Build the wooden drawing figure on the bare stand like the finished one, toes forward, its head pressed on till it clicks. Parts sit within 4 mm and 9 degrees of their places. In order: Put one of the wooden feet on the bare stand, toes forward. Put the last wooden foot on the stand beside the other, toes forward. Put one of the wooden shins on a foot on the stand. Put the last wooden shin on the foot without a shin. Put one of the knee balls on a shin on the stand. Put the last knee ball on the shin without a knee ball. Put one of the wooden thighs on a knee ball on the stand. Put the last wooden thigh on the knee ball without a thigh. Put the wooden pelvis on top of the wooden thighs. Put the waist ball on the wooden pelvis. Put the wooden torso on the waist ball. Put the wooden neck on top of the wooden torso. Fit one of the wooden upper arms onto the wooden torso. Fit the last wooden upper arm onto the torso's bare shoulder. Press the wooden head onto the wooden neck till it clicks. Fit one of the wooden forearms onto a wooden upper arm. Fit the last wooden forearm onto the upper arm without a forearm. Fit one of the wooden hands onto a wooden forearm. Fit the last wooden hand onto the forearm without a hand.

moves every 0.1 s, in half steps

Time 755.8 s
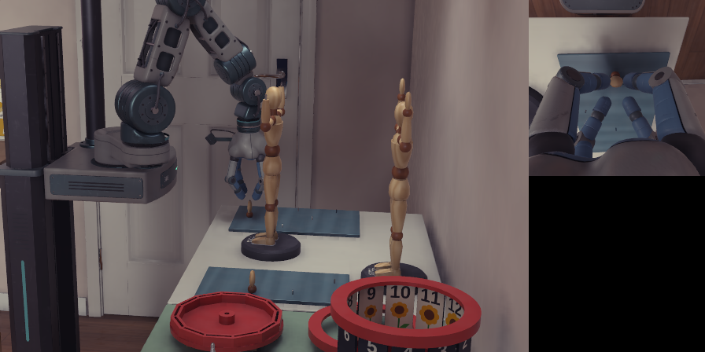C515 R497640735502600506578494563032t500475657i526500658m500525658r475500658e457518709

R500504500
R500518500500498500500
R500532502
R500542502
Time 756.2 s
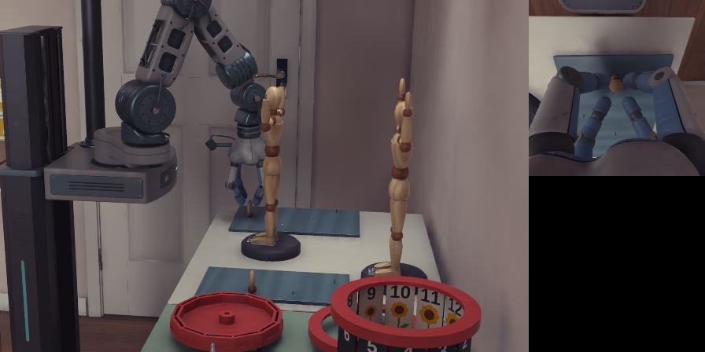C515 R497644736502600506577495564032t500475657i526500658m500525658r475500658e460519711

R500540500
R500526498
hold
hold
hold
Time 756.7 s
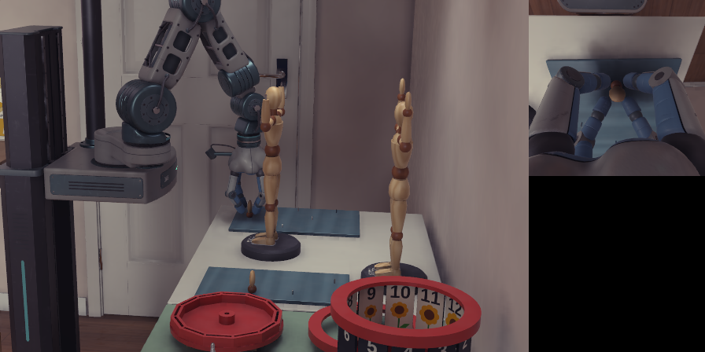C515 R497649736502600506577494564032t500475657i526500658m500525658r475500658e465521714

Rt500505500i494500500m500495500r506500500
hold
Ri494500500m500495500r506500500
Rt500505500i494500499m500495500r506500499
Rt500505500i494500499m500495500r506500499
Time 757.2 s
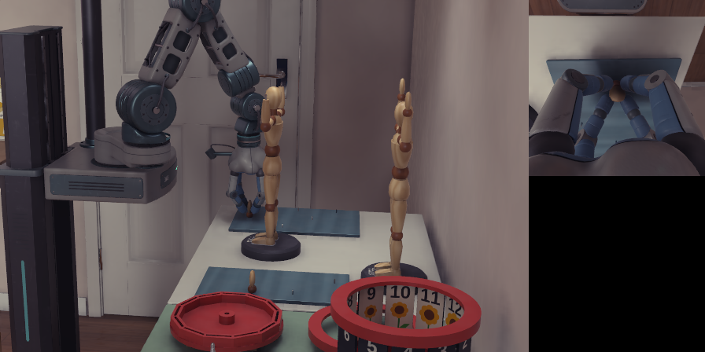C515 R497649736502600506577494564021t500480657i519500658m500520658r481500658e465521714

Rt500505500i494500500m500495500r506500500
Rt500505500i495500500m500495500r505500500
Rt500501499i498500499m500498499r501500499
Rt500504498i494500496m500493496r506500496
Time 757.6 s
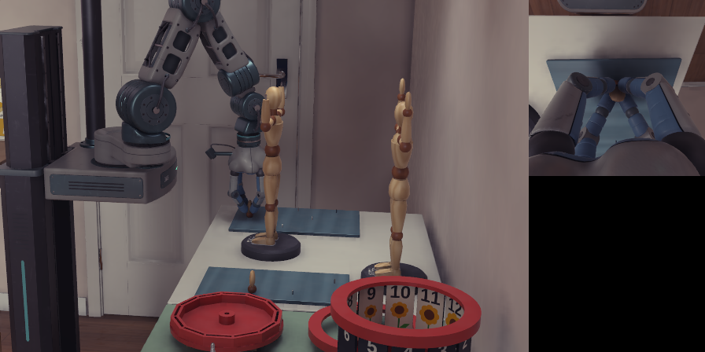C515 R497649736502600506577494564014t500484658i516500658m500517658r484500658e465521713

Rt500506496i489500493m500489493r511500493
Rt500507496i488500493m500487493r512500493
Rm500489494r511500494
hold
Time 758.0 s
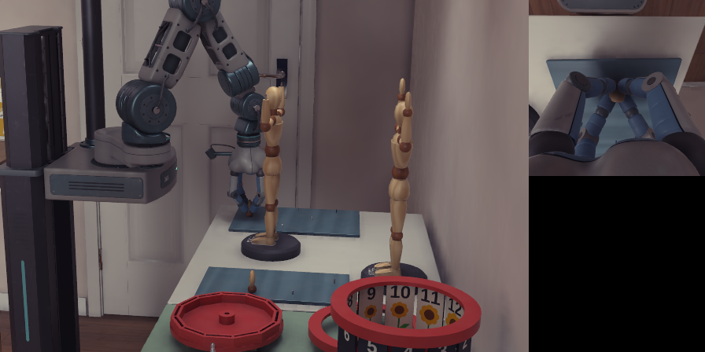C515 R497649736502600506577494564012t500485656i515500657m500516657r485500657e465521714

hold
R500484500
R500464500
R500434500498500500500e445482473
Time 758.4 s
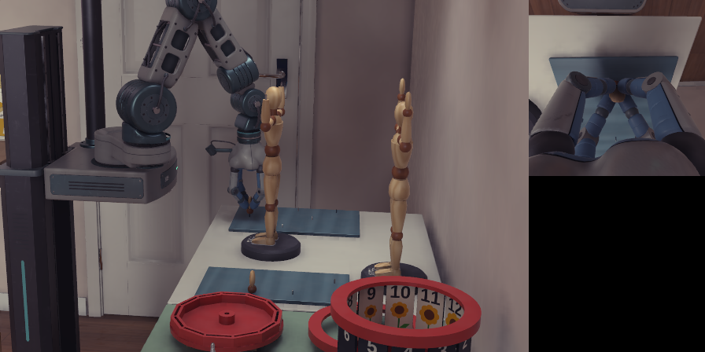C515 R497645736502600506577494564012t500485656i515500657m500516657r485500657e462520712

R502410500494500503500e433478465
R502396498490500504500
R506392497490500504500
R508392497
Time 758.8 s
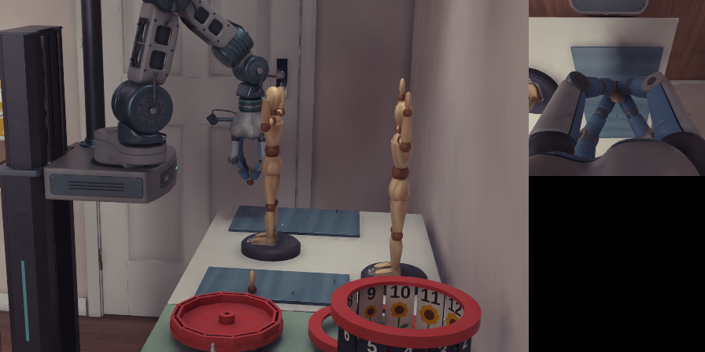C515 R497625735501600501577499564012t500485656i515500657m500516657r485500657e448515705

R508390490
R510390486498502502500
R514392485498504502500
R515394483
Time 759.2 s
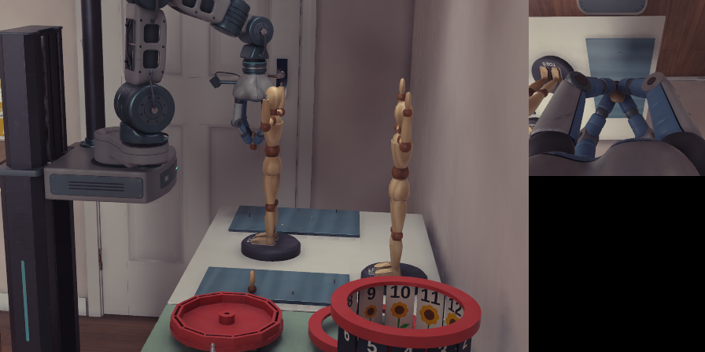C515 R499601733500600500578500563012t500485656i515500657m500516657r485500657e439514699

R519394478500504500500
R519396472500504500500
R523398470498504500500
R526400463498504502500
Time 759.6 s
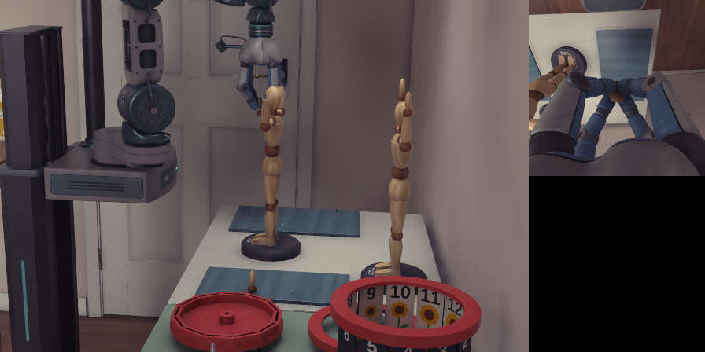C515 R503579727501600500579499561012t500485656i515500657m500516657r485500657e437514698

R529404456
R533412445500504500500
R534422437500504500500
R536440427
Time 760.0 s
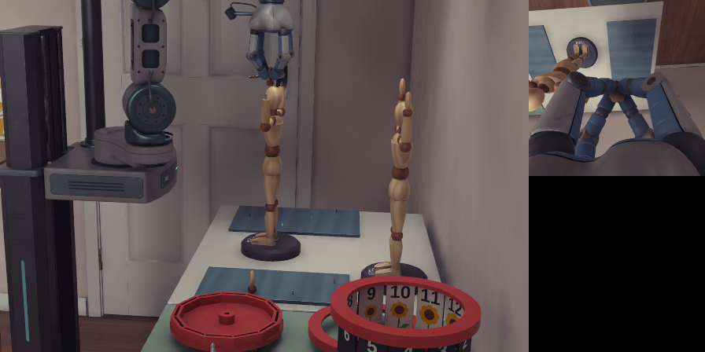C515 R510560716500600501581499558012t500485656i515500657m500516657r485500657e442514700

R535460421498502500500
R525484437
R515502457
R506508479
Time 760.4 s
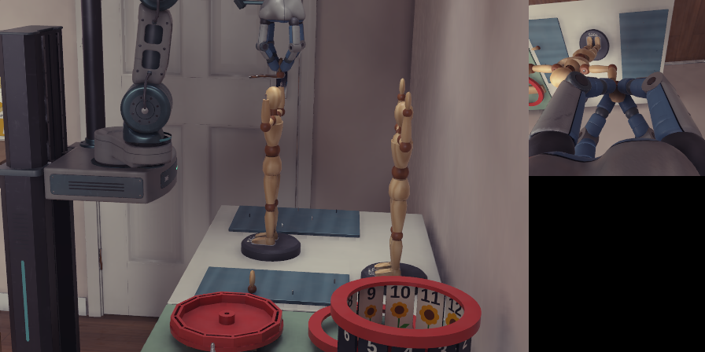C515 R515555703500600500582500558012t500485656i515500657m500516657r485500657e447514699

hold
hold
hold
R502500500
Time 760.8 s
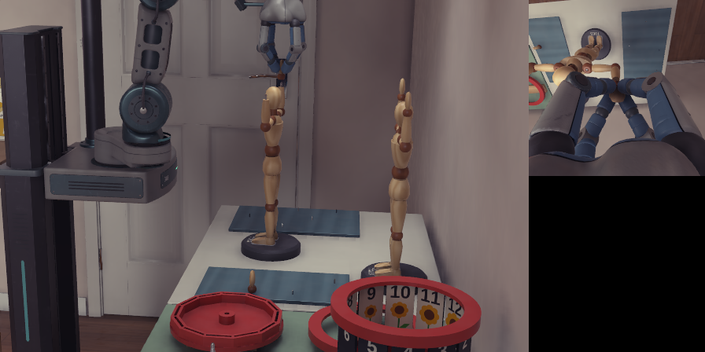C515 R515556702500600500582500558012t500485656i515500657m500516657r485500657e447514699

R502504500
R502508502
R500510500
R500512500
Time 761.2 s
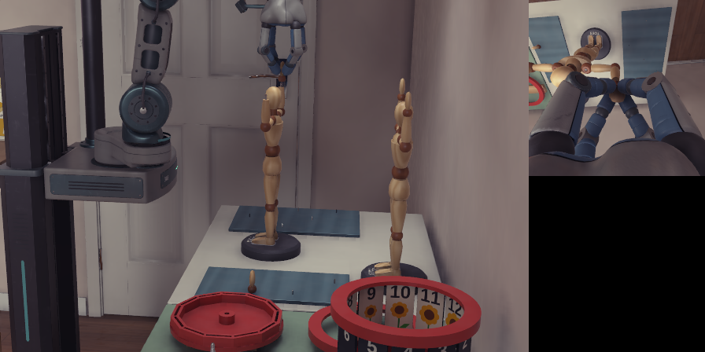C515 R515557702500600500582500558012t500485656i515500657m500516657r485500657e447514699

R498512498
R498512498
R500508498
R500504500
